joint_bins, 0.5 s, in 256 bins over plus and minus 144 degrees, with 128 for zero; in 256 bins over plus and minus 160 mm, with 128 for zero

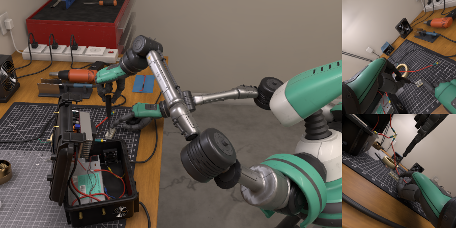R joints 132 -15 -92 56 -118 32 -135, 664 334 -7, 35 39 -85, 56 64 52, 0, tips 33 78 94, 28 110 121, 5 40 64, -10 37 59, -22 37 55. L joints 3 132 49 75 91 -84 47, 657 407 157, 6 8 -99, -84 -54 -10, 2, tips 17 -37 124, 15 -63 125, 7 -45 63, -10 -42 56, -22 -42 51. Torso joints 16. Camera -68 869 685, 58 -58 -56, -69 -72 3

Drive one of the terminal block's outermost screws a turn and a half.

128 128 128 128 128 128 128 0 128 128 128 128 128 128 128 128 128 128 128 128 128 128 128 120 123 139 116 151 130 71 0 128 128 128 128 128 128 128 128 128 128 128 128 128 128 128 128
